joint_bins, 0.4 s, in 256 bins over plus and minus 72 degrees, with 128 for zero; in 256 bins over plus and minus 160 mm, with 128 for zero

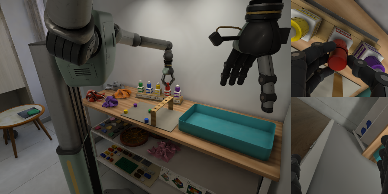R joints -26 141 25 99 -69 42 40, 516 -383 511, 0 0 -100, 0 100 0, 126, tips 0 -75 145, 23 74 147, 0 74 147, -23 74 147. L joints 52 70 -62 58 -77 -6 -107, 457 639 163, 0 -1 -100, 100 -3 0, 25, tips 0 19 144, 23 -15 145, 0 -23 147, -23 -14 145. Torso joints 925. Base. Camera 289 -753 670, -2 91 -41, 100 0 -5

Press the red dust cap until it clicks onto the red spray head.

128 128 128 128 128 128 128 255 128 128 128 128 128 128 128 128 128 128 128 128 128 128 128 128 128 128 128 56 128 132 129 128 127 128 128 122 130 128 127 128 128 128 128 128
